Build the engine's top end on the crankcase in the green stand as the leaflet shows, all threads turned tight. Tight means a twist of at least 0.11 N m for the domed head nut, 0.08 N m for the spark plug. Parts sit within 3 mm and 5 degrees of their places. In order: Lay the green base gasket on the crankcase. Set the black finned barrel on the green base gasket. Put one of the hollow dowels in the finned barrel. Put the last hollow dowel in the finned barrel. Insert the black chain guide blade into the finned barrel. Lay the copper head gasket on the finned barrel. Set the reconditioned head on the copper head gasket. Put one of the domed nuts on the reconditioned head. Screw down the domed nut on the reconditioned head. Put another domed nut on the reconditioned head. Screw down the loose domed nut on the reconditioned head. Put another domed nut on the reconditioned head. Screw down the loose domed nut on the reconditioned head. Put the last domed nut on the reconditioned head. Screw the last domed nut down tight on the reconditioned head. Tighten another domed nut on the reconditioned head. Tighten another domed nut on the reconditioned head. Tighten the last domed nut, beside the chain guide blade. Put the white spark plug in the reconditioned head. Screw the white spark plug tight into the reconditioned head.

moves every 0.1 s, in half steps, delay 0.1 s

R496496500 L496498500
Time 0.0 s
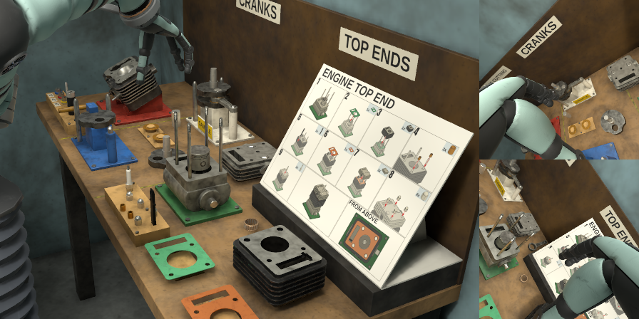C526 R469578496500600500566500575081t513490603i518589604m503590605e432539408 L432564571500600500434500425081t513510603i518411604m503411605e349523588

B498496495
L497496501 B494487483
B488475467
B482464452
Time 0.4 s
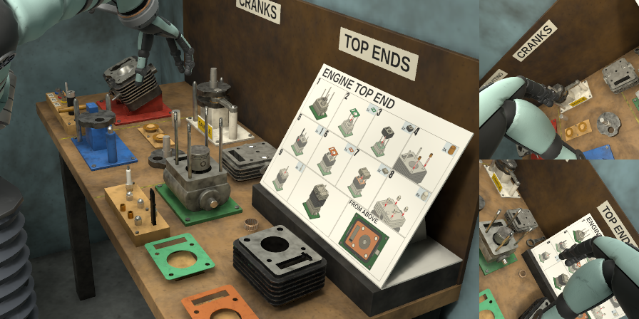C526 R470577490500600499569500572081t513490603i518589604m503590605e431539403 L436564567500600499431500428081t513510603i518411604m503411605e353523586

B478457441
R503500483 B476453435
B475452435
B477455440
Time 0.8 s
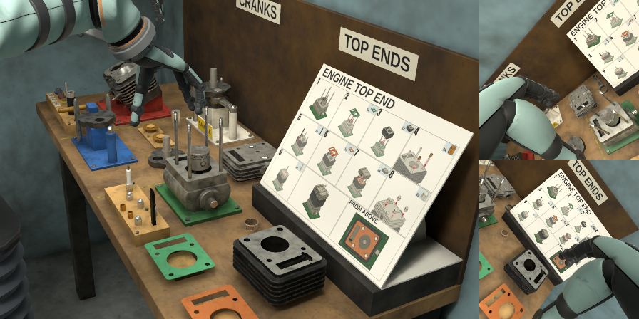C526 R476578444500600500581500558081t513490603i518589604m503590605e421539371 L456564525500600500419500442081t513510603i518411604m503411605e375523564

B481462449
B486472461
B492483477
hold
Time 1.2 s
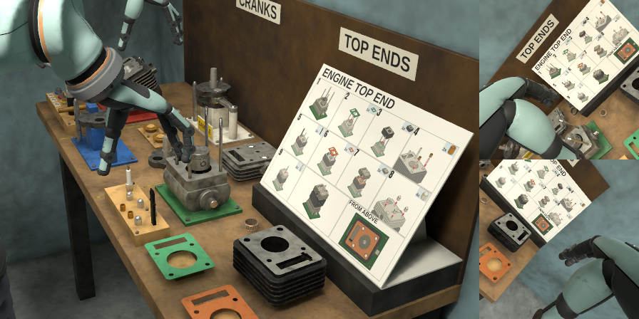C526 R473578410500600501589500546081t513490603i518589604m503590605e408539343 L465564493500600501411500454081t513510603i518411604m503411605e392523542

hold
hold
hold
hold
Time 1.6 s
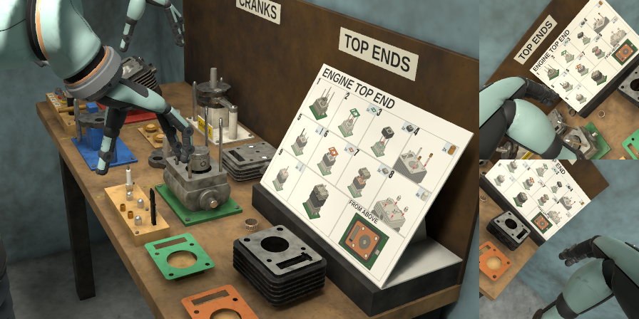C526 R473578412500600500589500546081t513490603i518589604m503590605e407539341 L465564495500600500411500454081t513510603i518411604m503411605e394523539

hold
hold
hold
hold
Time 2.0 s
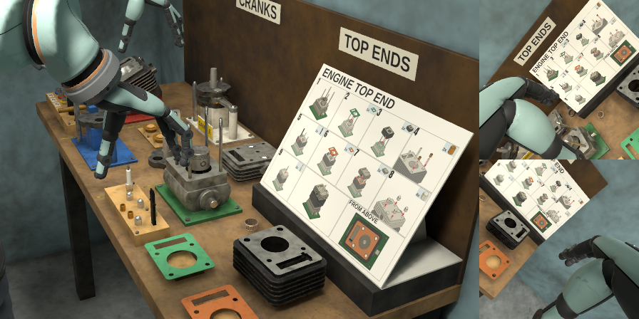C526 R473578409500600500589500546081t513490603i518589604m503590605e407539341 L465564492500600500411500454081t513510603i518411604m503411605e394523539

hold
Li499500500m500511500
Li497500500m500533492
L497496498i496500500m501547473
